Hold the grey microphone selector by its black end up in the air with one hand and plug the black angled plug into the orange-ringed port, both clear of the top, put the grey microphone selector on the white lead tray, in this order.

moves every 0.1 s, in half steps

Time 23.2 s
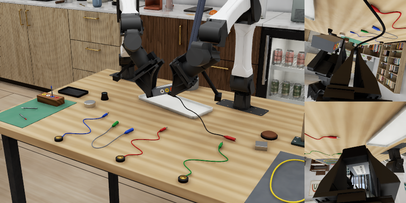C521 R495623592552582478535503594048 L515611570423555533461502408008

L505498530496498500500
L505500522
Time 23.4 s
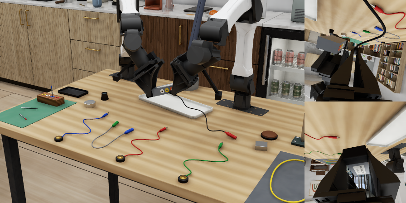C521 R495623592552582478535503594048 L515611572423554533462501408008

L502500514
hold
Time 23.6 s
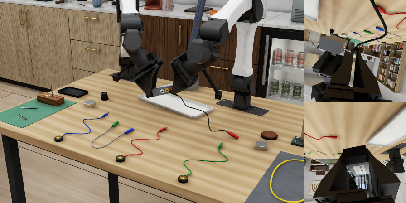C521 R495623592552582478535503594048 L515611573423554533462501408008

hold
hold
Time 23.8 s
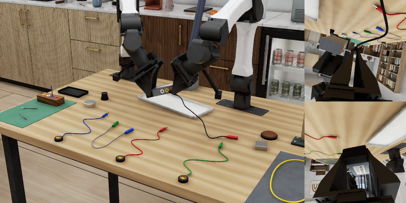C521 R495623592552582478535503594048 L515611573423554533462501408008

hold
L502498501496500498500
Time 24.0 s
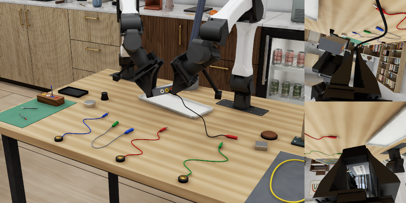C521 R495623592552582478535503594048 L515611573423554532462501408008

hold
hold
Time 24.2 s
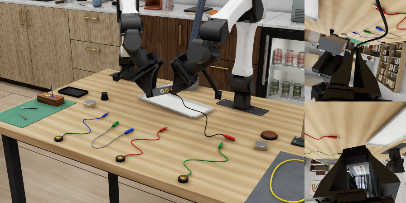C521 R495623592552582478535503594048 L515611573423555532462501408008

hold
L501498503
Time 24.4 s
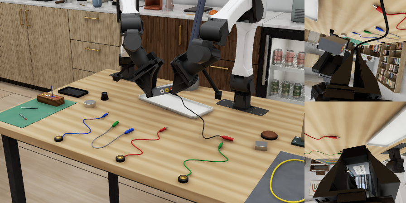C521 R495623592552582478535503594048 L515611573423555532462501408008

hold
hold
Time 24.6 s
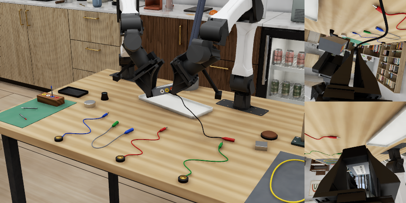C521 R495623592552582478535503594048 L515611573423555532462501408008

hold
hold
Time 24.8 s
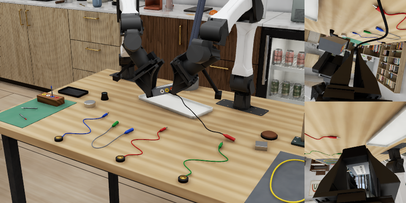C521 R495623592552582478535503594048 L515611573423555532462501408008

hold
hold
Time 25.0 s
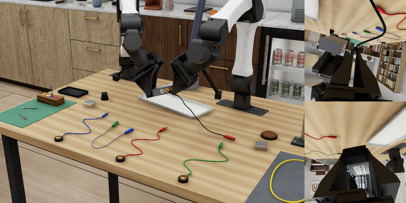C521 R495623592552582478535503594048 L515611573423555532462501408008

hold
hold
